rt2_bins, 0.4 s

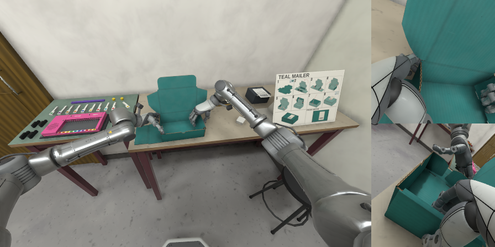R 700 -109 890, -2 10 -99, -13 99 11, 31, tips 16 32 134, 25 80 135, 7 80 135, -11 78 131. L 673 85 917, -5 -84 -54, -93 -15 32, 104, tips 6 37 116, 27 -141 113, 7 -142 112, -11 -143 108. Base. Camera 140 -4 1423, 73 -3 -69, -5 -100 0

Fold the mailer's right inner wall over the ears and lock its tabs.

0 128 128 128 128 128 128 255 130 148 119 127 112 124 128 119 126 128 123 127 129 170 135 128 129 89 0 128 128 127 126 127 127 128 128 128 128 128 128 128 128 128
